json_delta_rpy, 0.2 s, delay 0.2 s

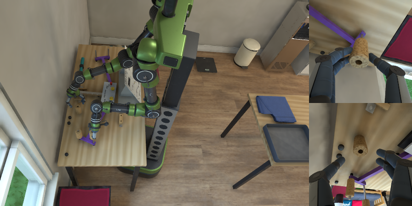R 547 124 915, -17 13 -98, -74 -67 4, 71, tips 0 -45 146, 12 44 147, -12 43 147. L 337 355 985, 19 2 -98, -40 91 -6, 32, tips 0 24 144, 12 -25 146, -12 -25 147. Base. Camera -8 1052 2446, 0 -59 -81, -97 -20 15

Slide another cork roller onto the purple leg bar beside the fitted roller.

{"left": {"position": {"x": 0.4, "y": 0.0, "z": -24.6}, "grip": 0.13}}
